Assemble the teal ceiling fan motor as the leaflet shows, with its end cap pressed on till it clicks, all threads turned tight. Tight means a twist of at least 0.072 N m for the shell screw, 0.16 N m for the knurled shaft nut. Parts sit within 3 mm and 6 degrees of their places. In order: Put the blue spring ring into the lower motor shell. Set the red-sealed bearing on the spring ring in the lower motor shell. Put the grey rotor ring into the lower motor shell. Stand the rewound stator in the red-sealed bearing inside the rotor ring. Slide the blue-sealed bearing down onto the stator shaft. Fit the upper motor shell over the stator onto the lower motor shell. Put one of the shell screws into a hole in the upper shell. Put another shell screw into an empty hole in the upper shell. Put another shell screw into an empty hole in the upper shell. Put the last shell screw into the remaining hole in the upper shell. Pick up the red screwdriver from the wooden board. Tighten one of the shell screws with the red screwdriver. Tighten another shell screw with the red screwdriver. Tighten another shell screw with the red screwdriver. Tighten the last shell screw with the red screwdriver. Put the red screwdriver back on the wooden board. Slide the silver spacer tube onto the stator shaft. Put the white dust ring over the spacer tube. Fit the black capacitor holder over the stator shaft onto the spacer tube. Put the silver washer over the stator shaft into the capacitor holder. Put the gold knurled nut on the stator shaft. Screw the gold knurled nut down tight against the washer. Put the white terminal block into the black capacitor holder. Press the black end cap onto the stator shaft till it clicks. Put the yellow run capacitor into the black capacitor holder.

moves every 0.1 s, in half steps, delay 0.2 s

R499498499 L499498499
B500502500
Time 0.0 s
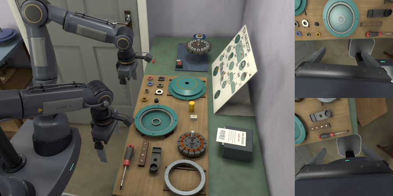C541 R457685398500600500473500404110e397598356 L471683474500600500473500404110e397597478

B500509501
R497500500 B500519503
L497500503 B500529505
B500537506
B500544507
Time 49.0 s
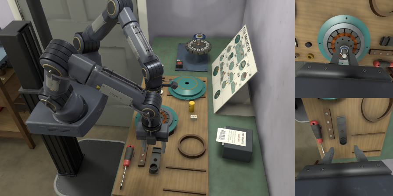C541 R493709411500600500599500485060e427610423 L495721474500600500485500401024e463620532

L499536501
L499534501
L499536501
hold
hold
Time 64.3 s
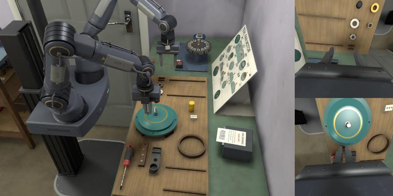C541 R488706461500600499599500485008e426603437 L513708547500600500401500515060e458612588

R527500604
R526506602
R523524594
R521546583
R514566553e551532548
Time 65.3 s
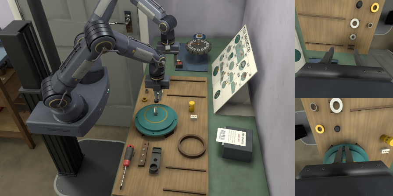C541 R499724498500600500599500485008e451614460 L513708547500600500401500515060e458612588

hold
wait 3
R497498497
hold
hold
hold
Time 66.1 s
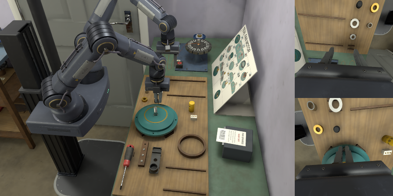C541 R499726497500600500599500485008e453615460 L513708547500600500401500515060e458612588

R497504497
R497508497
R497510497
R499510499
R499512499
R499510499
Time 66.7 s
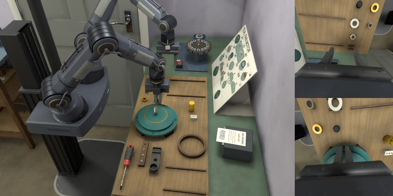C541 R498728497500600500599500485008e453616460 L513708547500600500401500515060e458612588

R497506500
hold
hold
R499500499500500500510
R499500499500500500509
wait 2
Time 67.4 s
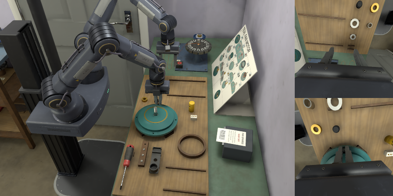C541 R499729497500600500599500485008e454617461 L513708547500600500401500515060e458612588

R497484500
R497458500
R497428494
R493406484
R489410469500512500500
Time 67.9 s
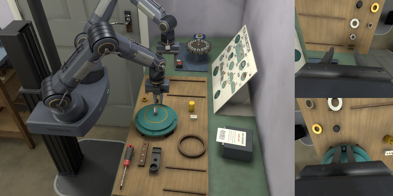C541 R499726497500600500599500485017e453615460 L513708547500600500401500515060e458612588

R486438453501532501500
R482468435501552501500
R479486417500564500500
R477496406500570500500
R474498400500572500500
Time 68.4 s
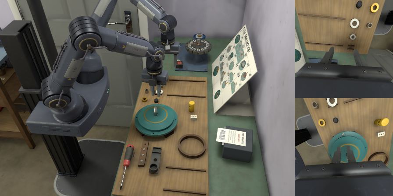C541 R496708487500600500594500465017e440606452 L513708547500600500401500515060e458612588

R474500398500572500500
R473500399500570500500
R474500400500568500500
R474500398499570501500
R475502405499570501500
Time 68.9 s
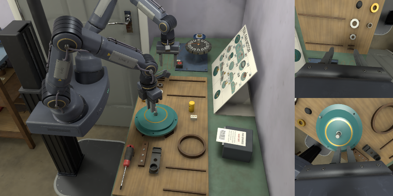C541 R490708462500600501554500416017e429602444 L513708547500600500401500515060e458612588

R476506415500570500500
R479520426500560500500
R483544436500542500500
R487568454500524500500
R493586476
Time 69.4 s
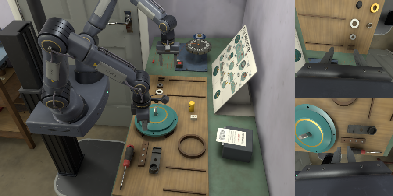C541 R484710439500600500496500400017e423601439 L513708547500600500401500515060e458612588

R496582493
R497566500
R499540501
R499516501
hold
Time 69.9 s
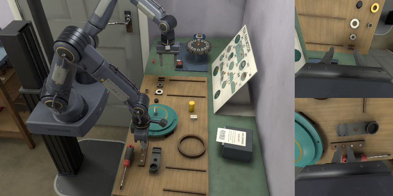C541 R482729432500600501485501401017e435608437 L513708547500600500401500515060e458612588

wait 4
R499500501
hold
hold
R499498501
hold
R499500501
R499506501
